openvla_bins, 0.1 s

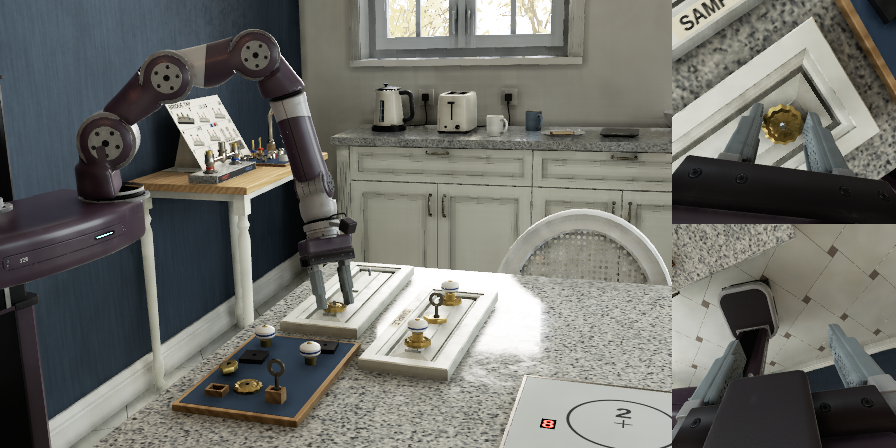R -474 46 995, 3 97 24, -50 22 -84, 94. L -2 146 1572, 18 98 -9, -91 13 -40, 45. Base. Camera 551, -3 -97 -24

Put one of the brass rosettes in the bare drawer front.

128 128 128 128 128 128 255 128 128 128 128 128 128 152 128 128 128
